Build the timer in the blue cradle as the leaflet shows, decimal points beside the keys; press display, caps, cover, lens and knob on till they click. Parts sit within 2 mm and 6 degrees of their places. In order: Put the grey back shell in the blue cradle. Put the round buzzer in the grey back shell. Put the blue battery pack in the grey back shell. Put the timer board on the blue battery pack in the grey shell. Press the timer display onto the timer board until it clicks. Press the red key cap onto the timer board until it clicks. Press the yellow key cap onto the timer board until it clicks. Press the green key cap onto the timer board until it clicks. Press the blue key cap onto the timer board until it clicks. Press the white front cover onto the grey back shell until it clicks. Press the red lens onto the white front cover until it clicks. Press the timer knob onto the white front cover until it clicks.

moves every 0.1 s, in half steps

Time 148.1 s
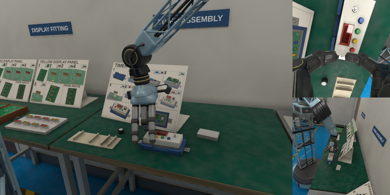C520 R496594426515599494482497402019t500478659i530621660m500520660r470620661e557446378

R432506533490470475500i500506495
R432508533491470473500t500498499
R434508530492470474500
R433508529495468474500
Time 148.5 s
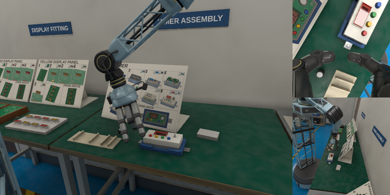C520 R483596433534594494504492400025t500475658i530625657m500523660r470625657e545454407

R434508530496468472500
R433508529496468472500
R433508529498466473500
R433508529501466472500
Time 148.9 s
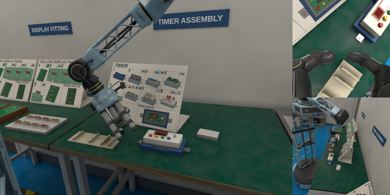C520 R469597439552585503526487404025t500475658i530625657m500523660r470625657e525462431

R440508524501470475500
R450506521503476480500
R468504513503484488500
R488502504
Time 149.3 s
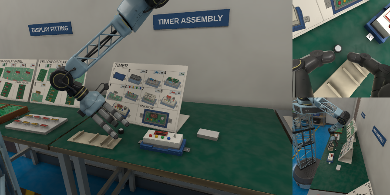C520 R460598443561578513539484409025t500475658i530625657m500523660r470625657e507469445

hold
hold
R502502501
R512516507
